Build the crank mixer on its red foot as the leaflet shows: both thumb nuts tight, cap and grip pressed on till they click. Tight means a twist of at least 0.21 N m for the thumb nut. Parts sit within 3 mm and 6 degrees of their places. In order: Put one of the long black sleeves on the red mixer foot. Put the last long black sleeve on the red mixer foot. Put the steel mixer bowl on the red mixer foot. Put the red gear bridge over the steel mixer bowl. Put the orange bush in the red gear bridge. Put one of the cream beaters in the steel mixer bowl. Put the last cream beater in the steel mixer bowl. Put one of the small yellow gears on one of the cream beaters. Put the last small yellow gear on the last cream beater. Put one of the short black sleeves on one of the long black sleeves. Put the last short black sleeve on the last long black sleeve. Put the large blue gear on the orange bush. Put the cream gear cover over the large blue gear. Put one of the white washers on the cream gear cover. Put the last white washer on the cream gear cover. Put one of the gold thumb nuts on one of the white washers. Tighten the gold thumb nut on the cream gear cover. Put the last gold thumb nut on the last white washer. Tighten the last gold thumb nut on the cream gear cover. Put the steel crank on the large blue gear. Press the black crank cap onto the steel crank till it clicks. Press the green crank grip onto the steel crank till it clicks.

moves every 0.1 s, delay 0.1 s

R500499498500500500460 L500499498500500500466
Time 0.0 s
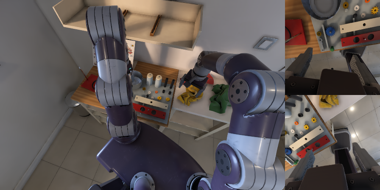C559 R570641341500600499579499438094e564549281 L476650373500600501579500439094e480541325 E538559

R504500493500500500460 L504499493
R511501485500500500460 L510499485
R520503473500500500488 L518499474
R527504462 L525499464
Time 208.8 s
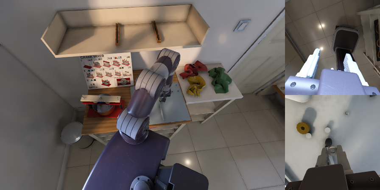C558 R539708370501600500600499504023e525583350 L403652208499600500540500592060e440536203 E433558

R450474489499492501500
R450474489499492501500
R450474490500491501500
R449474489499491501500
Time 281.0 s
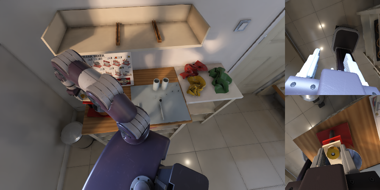C558 R398676358500600500500500600039e440573327 L404652208500600500540500592060e443537203 E433558

R501499500500446500500
R501499499500445500500
R501499499500444500500
R501499500500446500500
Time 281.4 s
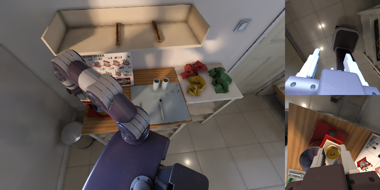C558 R398676358501600500427501568039e440573327 L404652208500600500540500592060e443537203 E433558

R501499500500446500500
R500499499500445500500
R500499499500445500500
R501499500500445500500
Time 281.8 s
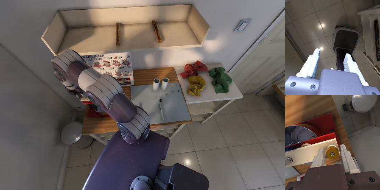C558 R398676358501600500400501493039e440573327 L404652208500600500540500592060e443537203 E433558

R501499500500448500500
R501499499500466500500
R501499499
R501499499500498501500
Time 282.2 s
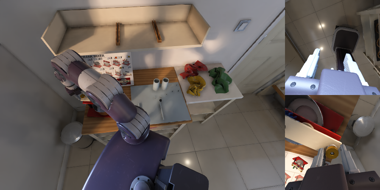C558 R398676358501600501422501437039e440573327 L404652208500600500540500592060e443537203 E433558

R501499500500500501486
hold
hold
hold
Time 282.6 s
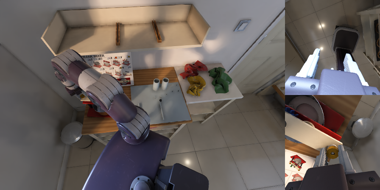C558 R398677358500600501422501437029e440573327 L404652208500600500540500592060e443537203 E433558

R500499499500503500500
R500499499500521500493
R500499499500540500504
R500499499500539500500
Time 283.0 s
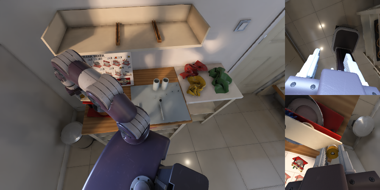C558 R398677358501600501411501454029e440573327 L404652208499600500540500592060e443537203 E433558

R500499499500527500500
R500499499500520500500
R500499499500519500500
R500499499500519500500
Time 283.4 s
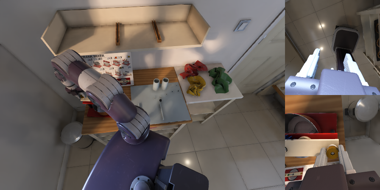C558 R398677358501600500400501493029e439573327 L404652208500600500540500592060e443537203 E433558

R500499499500520500500
R500499499500532500500
R500499499500546501500
R500499499500553500500
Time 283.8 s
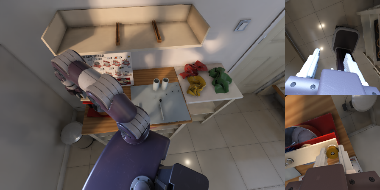C558 R398677358501600500406501533029e440573327 L404652208500600500540500592060e443537203 E433558

R500499499500554500500
R500499499500542500500
R499499499500528500500
R499499499501521501500
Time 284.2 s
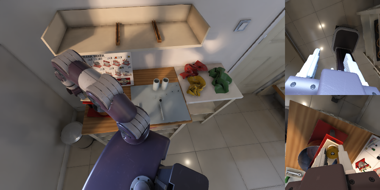C558 R398677358501600500447501585029e439573327 L404652208500600500540500592060e443537203 E433558

R499499499501519501500
R500499499500518500500
R500499499500520500500
R500499499500532501500
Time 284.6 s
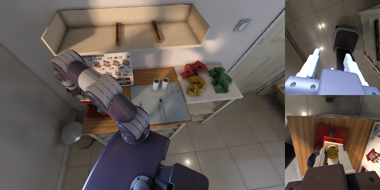C558 R398677358501600500473500596029e439573327 L404652208500600500540500592060e443537203 E433558

R500499499500544501500
R501498499500539500500
R501498499500527500500
R501498499500520500500
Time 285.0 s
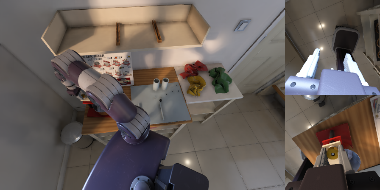C558 R398677358501600500526499597028e440573327 L404652208500600500540500592060e443537203 E433558

R501498499500519500500
R501498499500518500500
R501498499500520500500
R501498498500532500500
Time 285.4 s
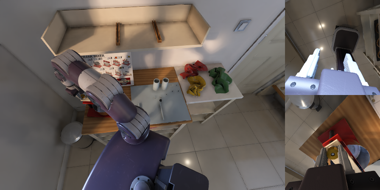C558 R398677358501600500552499585028e440573327 L404652208500600500540500592060e443537203 E433558

R501498498500546500500
R501498498500553500500
R501498498500555500500
R501498498500555500500
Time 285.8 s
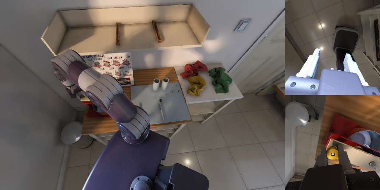C558 R398677358501600500594499534028e440573327 L404652207499600500540500592060e443537203 E433558

R500498498501555500500
R500498498501554500500
R500498498500555501500
R499498498500555501500
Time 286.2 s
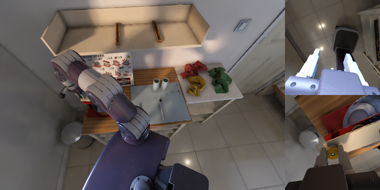C558 R398677358501600500589499455028e440573327 L404652208499600500540500592060e443537203 E433558

R499498498500556501500
R499498498501556501500
R499498498501554501500
R499498499500541501500
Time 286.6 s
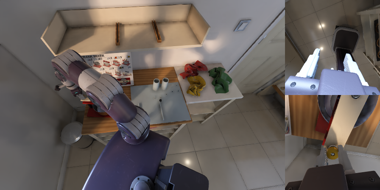C558 R398677358501600500528500404028e439573327 L404652208499600500540500592060e443537203 E433558

R499498499500527501500
R499498499500520500500
R499498499500518500500
R499498499501518501500
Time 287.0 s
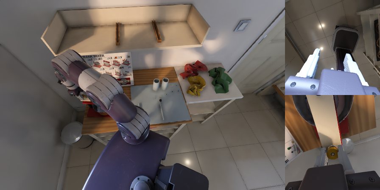C558 R398677358502600500487500401028e439573327 L404652208500600500540500592060e443537203 E433558

R499498499501517501500
R499498499500511501500
hold
hold
